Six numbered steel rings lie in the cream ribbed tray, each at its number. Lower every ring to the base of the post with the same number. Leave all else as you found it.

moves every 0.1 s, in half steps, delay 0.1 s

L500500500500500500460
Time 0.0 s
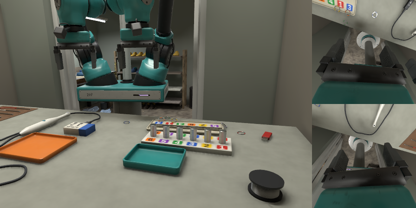C514 R435515429500600500402500482094 L487515417500600500401500513094

R498500500 L504502499500498500460
R492500501 L511504494500496500460
R477500504 L527512484500486500460
R456500507 L549520474500474500460
R438500508 L569528463500466500500
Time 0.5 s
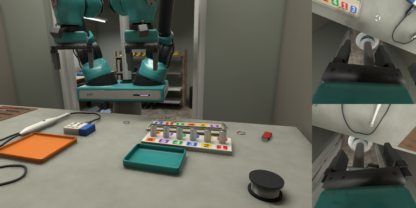C514 R430515429500600500402500482094 L494517414500600500400500501056

R421500509 L580532457500462500500
R421500509 L584534455500460500500
R434500509 L584534455500458500500
R456500507 L585534453500458500500
R475500502 L585536453498458498500
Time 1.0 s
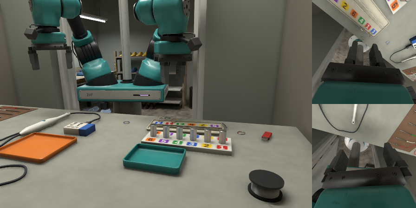C514 R411515432500600500402500482094 L517527402499600500407499463034

R490500500 L586534456498460498500
L585534453500460500500
L585534453500458500500
R500500500 L584534455500458498500
L582540457500460498500
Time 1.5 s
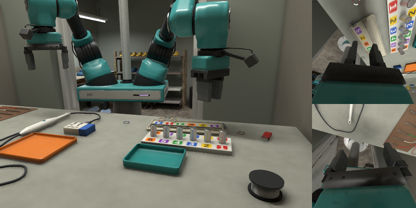C514 R410515432500600500402500482094 L543537388500600501431500427034

L576548458498464500500
L562552466498470500500
L540552480500480500500
L518540491
L507524495
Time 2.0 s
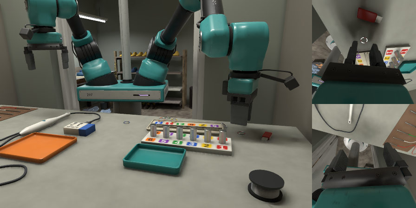C514 R410515432500600500402500482094 L556550382499600500447500415034

L498510498498500498500
hold
L498500500500500500500
hold
hold
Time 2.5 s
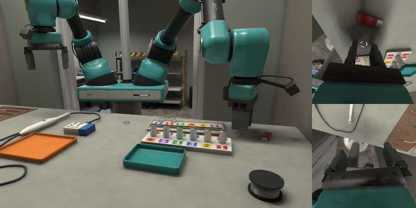C514 R410515432500600500402500482094 L555551382500600500447500415034

L502502500
L502506500500500500493
L502512500
L500518500
L500518500
L500514502
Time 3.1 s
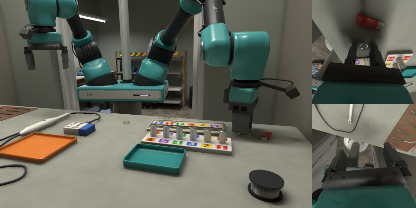C514 R410515432500600500402500482094 L556554382500600500447500415030

L500508502
hold
hold
L500502500500500500486
hold
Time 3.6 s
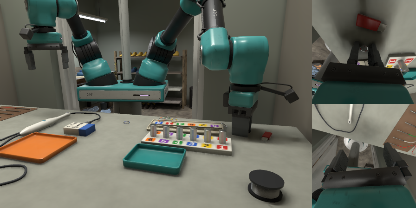C514 R410515432500600500402500482094 L555555382500600500447500415020

hold
hold
L502502500500500500493
L502502500500500500504
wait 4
L500494500
L498482498500498500500
L490458488500496500500
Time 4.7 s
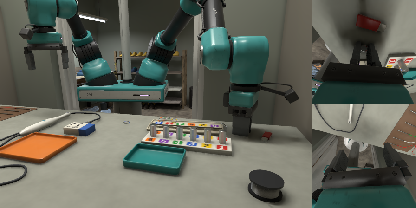C514 R410515432500600500402500482094 L556554382500600500447500415019

L478442476500492500500
L461446457500484500500
L447460441500478500500
R500500500 L438478433500476500500
L442494436500476500500
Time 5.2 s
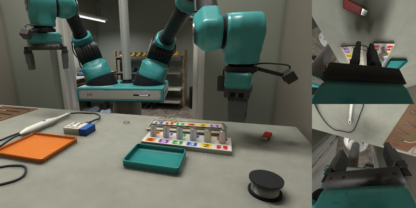C514 R410515432500600500402500482094 L546541371500600500460500409019

L454502450500482500500
L471504469500488500500
L488508486
L497512495
L500506498
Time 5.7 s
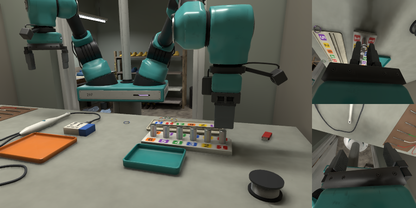C514 R410515432500600500402500482094 L537543361500600500471500404019

L500504500
hold
hold
L500502500
L500504500
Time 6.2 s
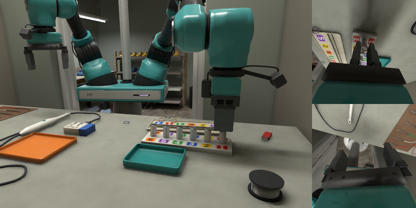C514 R410515432500600500402500482094 L537543361500600500471500404019

L500508500
L500510500
L500514500
L500518500
L500522500
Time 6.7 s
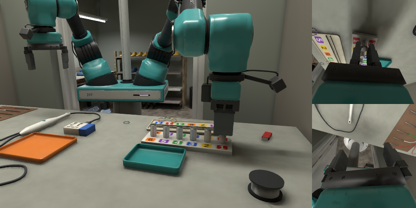C514 R410515432500600500402500482094 L537547361500600500471500404019

L500522500
L500520500
L500516500
L500510500
L500506500
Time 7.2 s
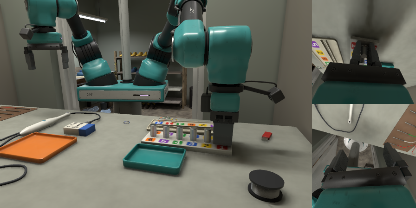C514 R410515432500600500402500482094 L537551361500600500471500404019

hold
hold
hold
L500500500500500500515
hold
hold
